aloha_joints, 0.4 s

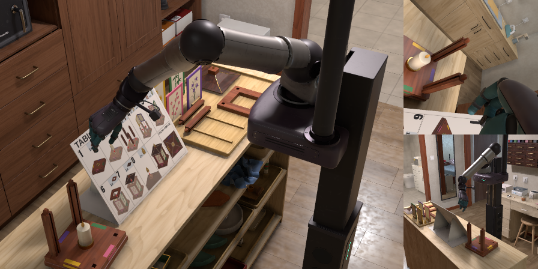R joints -62 65 -52 102 -58 -52 40, 542 277 1120, 32 -8 -94, 27 96 1, 25, tips 15 19 124, 15 75 126, 6 44 74, -10 40 66, -21 39 60. Torso joints 981. Base. Camera -353 1294 2148, 39 -70 -60, -87 -49 0
[-1.086, 1.138, -0.901, 1.779, -1.007, -0.903, 0.704, 0.26, 0.015, 0.019, 0.124, 0.015, 0.075, 0.126, 0.006, 0.044, 0.074, -0.010, 0.040, 0.066, -0.021, 0.039, 0.060, 0.981, 0.000, 0.000, 0.000]

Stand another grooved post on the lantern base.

[-1.031, 1.140, -0.962, 1.989, -0.813, -0.903, 0.601, 0.26, 0.015, 0.020, 0.124, 0.015, 0.075, 0.126, 0.006, 0.043, 0.074, -0.010, 0.040, 0.066, -0.021, 0.039, 0.060, 0.980, 0.000, 0.000, 0.000]
